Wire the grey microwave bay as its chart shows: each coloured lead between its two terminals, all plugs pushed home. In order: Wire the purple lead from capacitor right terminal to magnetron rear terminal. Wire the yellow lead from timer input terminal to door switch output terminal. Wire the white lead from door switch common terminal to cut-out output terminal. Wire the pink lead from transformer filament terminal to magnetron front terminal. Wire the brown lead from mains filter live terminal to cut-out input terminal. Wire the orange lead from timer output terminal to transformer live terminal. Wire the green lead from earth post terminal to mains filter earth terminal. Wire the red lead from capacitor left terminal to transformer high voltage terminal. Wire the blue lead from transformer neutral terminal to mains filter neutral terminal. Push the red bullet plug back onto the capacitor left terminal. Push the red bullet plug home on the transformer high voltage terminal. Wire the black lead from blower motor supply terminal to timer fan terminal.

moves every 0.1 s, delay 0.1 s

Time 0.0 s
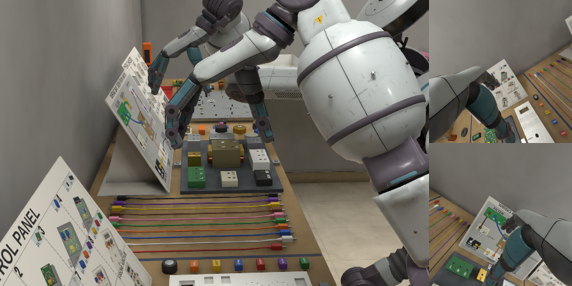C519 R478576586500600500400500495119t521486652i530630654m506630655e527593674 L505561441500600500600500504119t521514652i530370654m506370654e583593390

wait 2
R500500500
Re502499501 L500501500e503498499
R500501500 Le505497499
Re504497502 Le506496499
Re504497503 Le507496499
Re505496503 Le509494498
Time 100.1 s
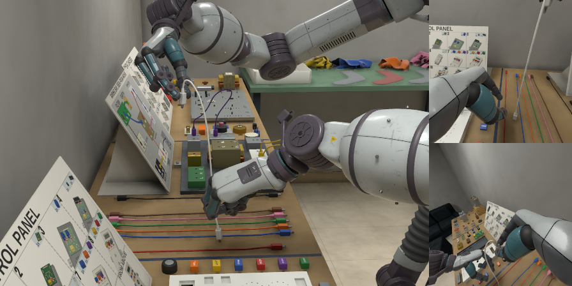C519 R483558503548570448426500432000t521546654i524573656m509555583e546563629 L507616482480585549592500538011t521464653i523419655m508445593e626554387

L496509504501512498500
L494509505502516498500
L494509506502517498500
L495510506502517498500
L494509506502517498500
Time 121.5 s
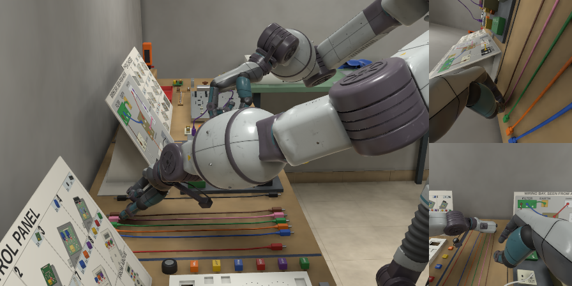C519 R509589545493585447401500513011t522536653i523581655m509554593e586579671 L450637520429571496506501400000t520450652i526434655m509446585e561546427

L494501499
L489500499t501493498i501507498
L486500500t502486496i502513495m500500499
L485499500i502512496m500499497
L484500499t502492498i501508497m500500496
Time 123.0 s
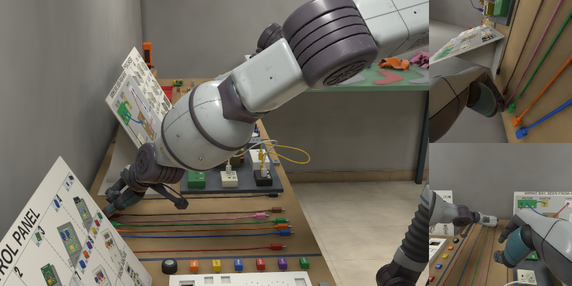C519 R509589545493585447401500513011t522536653i523581655m509554593e586579671 L437638519429571496506501400000t518451653i525436655m509446590e545525443

Lt504498500
L500494500t504502500i499495501m500500501
L501488500t504508500i498488501m500500501
L501485500t504513500i498484501
L502486500i498486500
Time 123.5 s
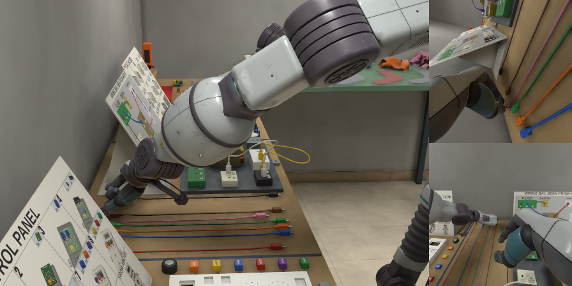C519 R509589545493584447401500513011t522536653i523581655m509554593e586579671 L437633519429571496506501400000t521457653i524428656m509446592e546524441

L502489500t500507500i499492499
L502492500
hold
hold
L500500500
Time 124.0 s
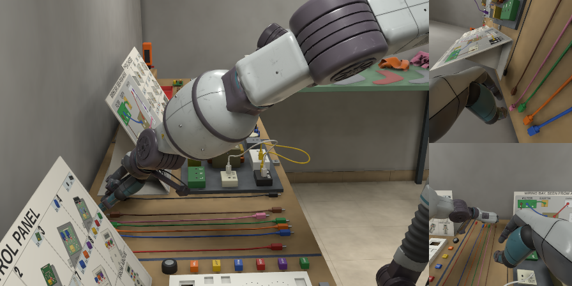C519 R509589545493584447401500513011t522536653i523581655m509554593e586579671 L438630519429571496506501400011t521464653i523420655m509446593e547523438

hold
L500501500500501500500
L501504499500504500500
L501504496500507500500
L499506494500507500500
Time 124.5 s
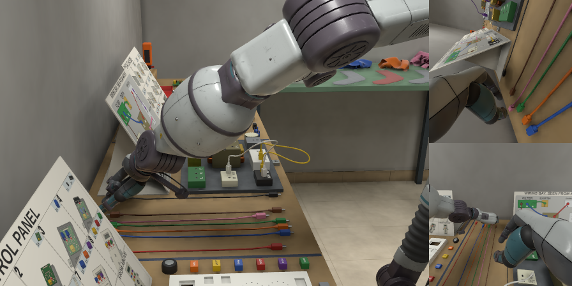C519 R509589545493585447401499513011t522536653i523581655m509554593e586579671 L438631519429570499502501400011t521464653i523420655m509446593e545518442

L494511496e492499519
L491515500e495512514
L491512500e497514509
L495511500499500500500e499513504
L497506500e501510500
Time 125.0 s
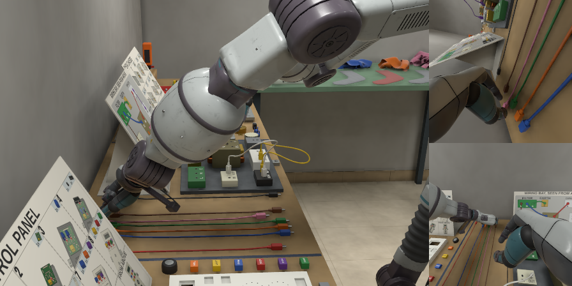C519 R509589545493585447401500513011t522536653i523581655m509554593e586579671 L435637518429571502498501400011t521464653i523420655m509446593e540517451

L500505500500500500500e502509499
L501505499e502508497
L500504499e502507497
hold
hold
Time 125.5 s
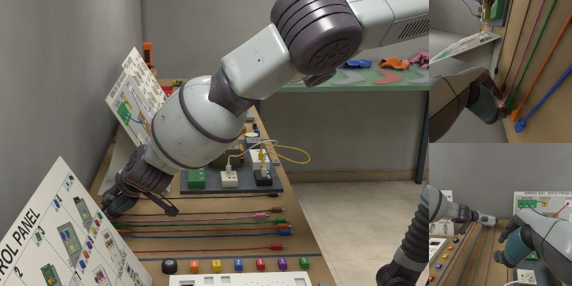C519 R509589545493585447401500513011t522536653i523581655m509554593e586579671 L435639518429571503497501400011t521464653i523420655m509446593e541521451

hold
L500502501
L500503501e501505499
L500504500e501505498
hold
hold
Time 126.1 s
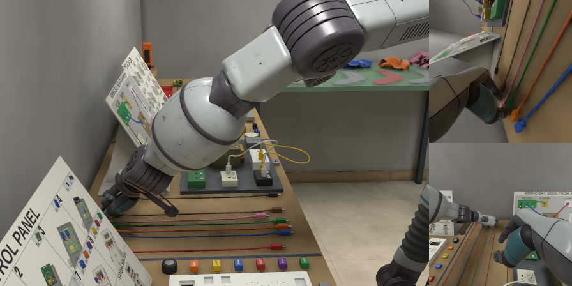C519 R509589545493585447401500513011t522536653i523581655m509554593e586579671 L434639518429570503498501400010t521464653i523420655m509446593e542522450

Li500498501
L500503500
L499502500
L497501501i500498500e499500503
L497502501e500503502
L497503500e501505501
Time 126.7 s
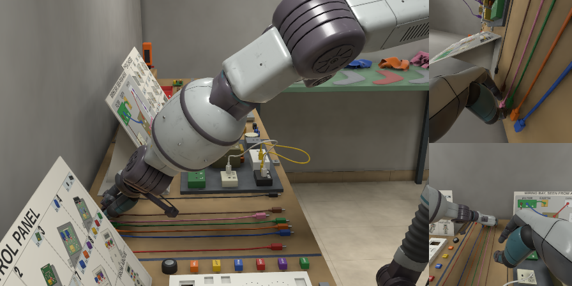C519 R509589545493585447401500513011t522536653i523581655m509554593e586579671 L434639518429571503497502400011t521464653i523420655m509446593e542522450

L498504500
hold
hold
hold
Lt500496500i500502501
Lt500494500i500503501
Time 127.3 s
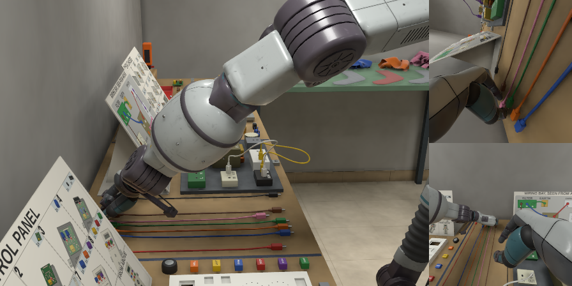C519 R509589545493585447401500513011t522536653i523581655m509554593e586579671 L434639518429570503497502400011t521464653i523420655m509446593e542524449

Li500504500
Lt500495500i501506500
Lt500495500i501507500
Lt500495500i501507500
Lt500495500i501509499
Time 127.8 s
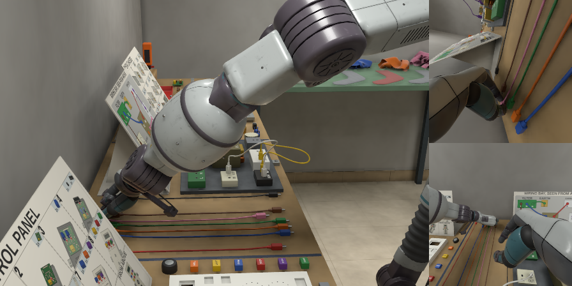C519 R509589545493584447401499513011t522536653i523581655m509554593e586579671 L434639519429570503497502400001t521456654i523425656m509446593e542524449

Lt500499500i501506499
Lt501496498i502509497m500500499
Lt501492497i502513496m500500496
Lt501489496i502515495
Lm500500496
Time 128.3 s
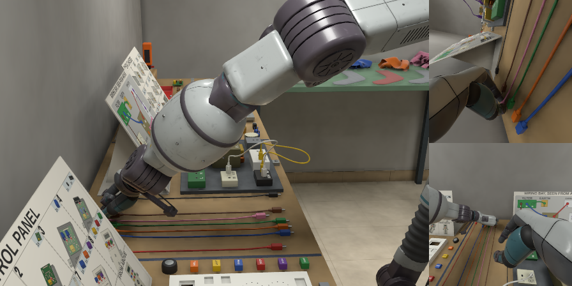C519 R509589545493584447401499513011t522536653i523581655m509554593e586579671 L434639519429570504497502400000t521454653i524426656m509446589e542524449

Lm500500496
Lm500500496
Lm500500496
hold
Lm500500496
R499501499 L499499497499498498500
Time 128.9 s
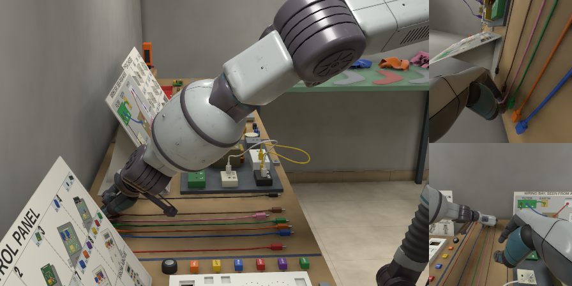C519 R509589545493584447401499513011t522536653i523581655m509554593e586579671 L434639519429570503497502400000t521453653i524426656m509445584e542524449

R500503499 L498488498499495494500m500500496
R500504498 L497474500499492491500e492462509
R502505498 L498461503500489488500t502490497m500499498e490446516
R503507499 L503463501501488487500e491443523
R503507499 L504468500501490488500e494451520
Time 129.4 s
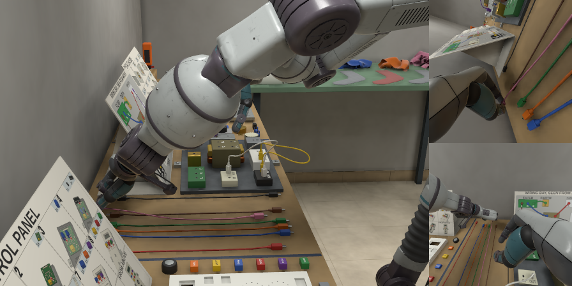C519 R509590544493585447401499513011t522536653i523581655m509554593e586580671 L433630518438578496508501400000t521454653i524428656m509445579e540510452

R502505498 L504473499501491490500e498464511
R502507497 L506479498501492490500t502491497e500473504
R500504497 L505477498502492492500t502493498i502510497e503475500
R501503498 L506476498502492492500t502491498i502511497e504476500
R502504499 L508478499502492491500t501492498i501508497e504479499
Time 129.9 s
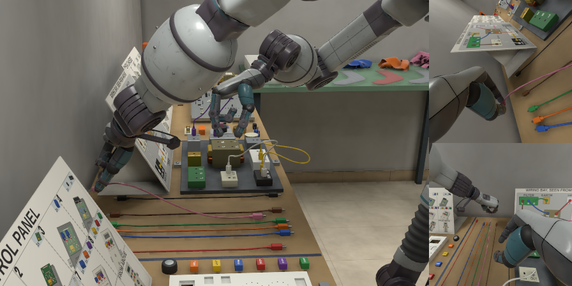C519 R510593543493584447401500513011t522536653i523581655m509554593e587581670 L437615517454588489525501403000t521455653i524428656m509444579e539491456

R502506499 L511477499503492490500t501493498i501507498e505478497
R502506499 L512474498504491490500t501494498i501506498m500500502e506475495
R501505498 L513471496504489490500i501507498e508473493
R502507497 L517470495505488488500t501493498i501509498e510473491
R502507497 L521467495506487487500i501507498e513472488
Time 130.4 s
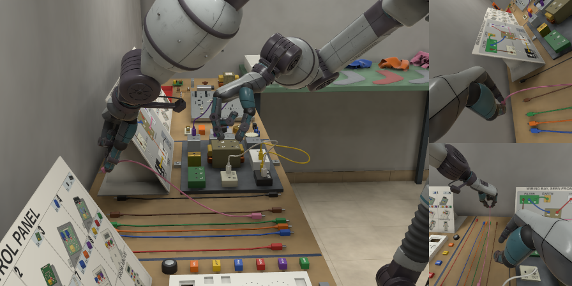C519 R511595543493585447401500513011t522536653i523581655m509554593e588582670 L443602516471595488540501408000t521455653i524428655m509444580e542478453

R503506497 L524467495507487487500i501508498e515473485
R503507498 L526469495508487487500t501491498i501509497m500500499e516476482
R503508498 L527471494509486487500t502490498i502510497e517478479
R502507497 L527471494509486488500t502489497i502511496e519479477
R501507497 L529473494510487489500t502488496i502512496m500500499e521482475
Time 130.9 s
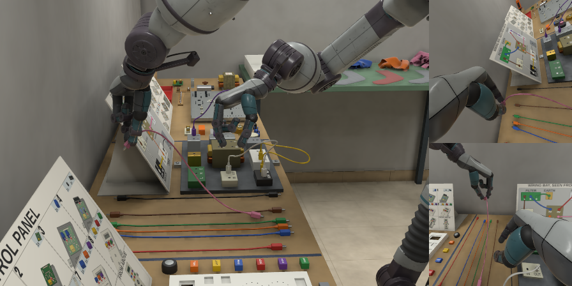C519 R512599542493584447401500513011t522536653i523581655m509554593e590584669 L457585513495600497561501421000t521455653i524428656m509444580e551464444

R501507497 L530474494511487489500e523485473
R502507497 L531476494511487489500e524488471
R503508497 L532479493511487490500t502489497e525492469
R502508498 L532482493511487491500e527495467
R500505497 L532480494512487491500e529497466
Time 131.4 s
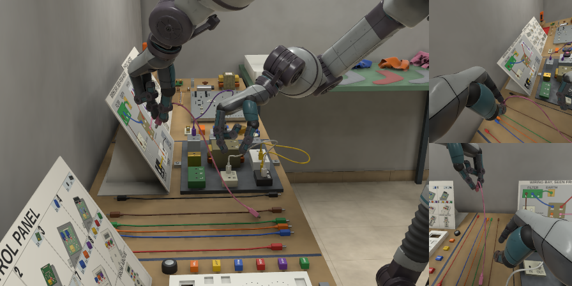C519 R513603540493585447401500513011t522536653i523581655m509554593e591586668 L474572511512598516579501438000t522455653i524428655m509444579e563456430

R501507497 L533484494513488492500e529502465
R502508497 L532486494514488492500e530508463
R501507497 L529488494514489493500
R500505497 L519491496510493496500
Lt502490497i501511497
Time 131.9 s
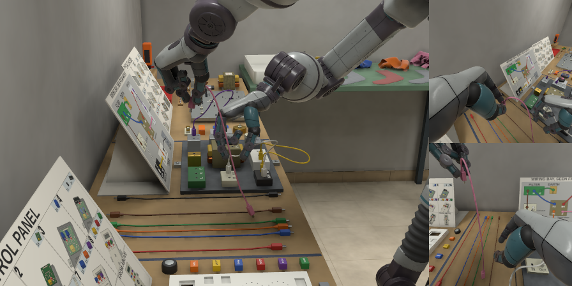C519 R513606538493584447401499513011t522536653i523581655m509554593e592588666 L492562508518588544592501460000t521455653i524428655m509444579e581457410

L500501501501500499500t502491497i501510497
L498500501t502494498i501506498
L499500500501500499500m500500502
hold
Lm500501503
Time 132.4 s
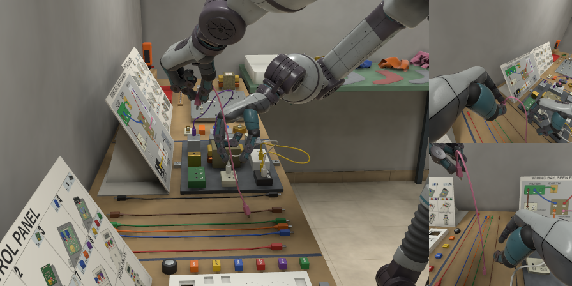C519 R513607538493584447401500513011t522536653i523581655m509554593e592588666 L493562508519586547592501461000t522456653i524428655m509444580e581458409

hold
hold
R500501501 L500501501
hold
hold
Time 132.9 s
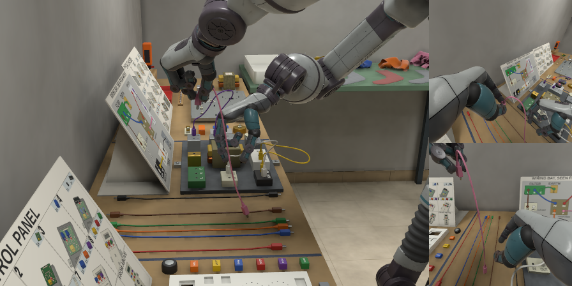C519 R513607538493585447401500513011t522536653i523581655m509554593e592588666 L493562508519586547592501461000t522455653i524428655m509445582e581458408

hold
R500501500500499499500
R497503501499496498500
R493505502497492497500
R490508504495487495500
